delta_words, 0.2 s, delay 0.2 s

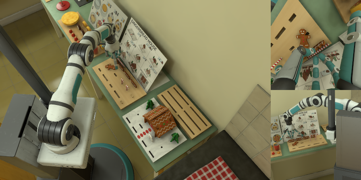R -219 1283 1025, 2 100 -2, 88 0 47, 15, tips 0 -16 146, 113 -36 129, 10 12 147, -9 12 147, -112 -36 130. Base. Camera 1370, -5 86 50, 100 6 0

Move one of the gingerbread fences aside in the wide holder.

R right 1 down 14 away 8 tipaway 1 ccw 4 tipleft 1 open 1t500500500i499500500m500501500r500500500l498500498 B500500500
